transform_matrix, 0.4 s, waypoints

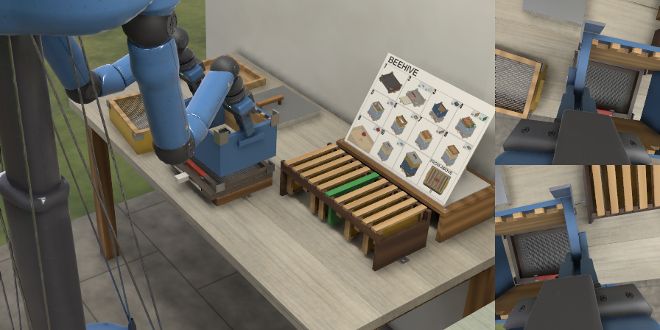R 534 -110 237, 33 -8 -94, -24 -97 0, 16. L 594 131 237, 33 -8 -94, -24 -97 0, 16. Base. Camera -972 -1356 1381, 65 53 -54, 64 -77 1
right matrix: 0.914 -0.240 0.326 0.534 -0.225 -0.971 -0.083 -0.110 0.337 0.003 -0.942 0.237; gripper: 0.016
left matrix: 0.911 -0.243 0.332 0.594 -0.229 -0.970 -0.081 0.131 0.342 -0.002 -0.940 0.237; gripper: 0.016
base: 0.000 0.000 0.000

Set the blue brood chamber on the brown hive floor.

right matrix: 0.916 -0.233 0.327 0.529 -0.218 -0.973 -0.081 -0.095 0.337 0.003 -0.942 0.227; gripper: 0.000
left matrix: 0.909 -0.249 0.334 0.597 -0.238 -0.968 -0.074 0.144 0.341 -0.013 -0.940 0.227; gripper: 0.000
base: 0.000 0.000 0.001
